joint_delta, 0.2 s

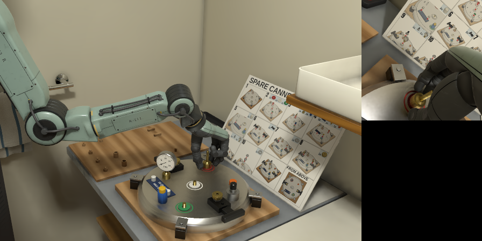R joints 74 15 90 17 -72 -29, 309 -540 79, -1 0 -100, 70 -72 0, 31, tips 20 31 149, 31 81 150, 8 81 150, -13 49 79. Torso joints 725. Base. Camera -766 -605 696, 90 13 -41, 15 -99 3

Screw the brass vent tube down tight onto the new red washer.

R529540441601445314501t500499500i500500500m500501500r500500499 B500500500
